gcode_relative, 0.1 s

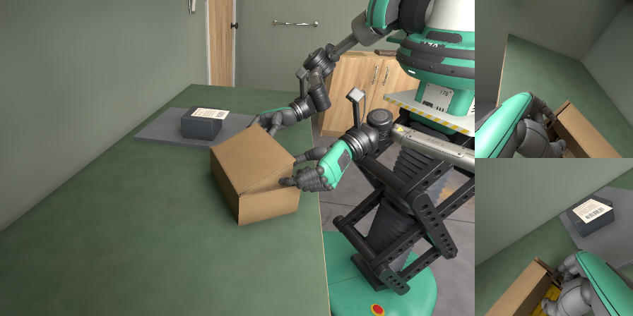R 504 -94 95, 67 59 -44, 57 -80 -19, 20, tips 15 23 125, 15 72 125, 6 44 74, -10 40 66, -22 39 59. L 498 81 101, 72 -52 -45, -51 -85 17, 20, tips 15 -23 124, 15 -72 126, 6 -43 74, -10 -40 66, -21 -39 60. Base. Camera 747 515 425, -26 -82 -51, -96 29 2

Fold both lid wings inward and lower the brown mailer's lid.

T1 G91 G1 X-0.2 Y0.6 Z0.0 A0.0 B0.0 C0.0 S16.7
T1 M100 (thumb) -0.1 -4.0 0.0
T1 M100 (index) -0.8 2.8 0.6
T2 G91 G1 X-0.3 Y-0.5 Z0.0 A0.0 B0.0 C0.0 S18.3
T2 M100 (thumb) -0.3 3.8 0.0
T2 M100 (index) 0.2 -3.1 0.1
